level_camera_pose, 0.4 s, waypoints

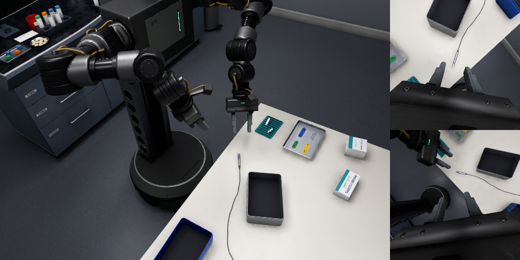R -20 683 682, 38 88 28, 41 11 -91, 44. L 128 829 777, 0 88 -48, -100 -2 -5, 44. Camera 966, -4 73 69, 100 6 0
R495671420538588528541511409044 L532707444500588452400498495044

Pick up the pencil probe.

R495671420538588528558501419038 L530725439498585447400500504044
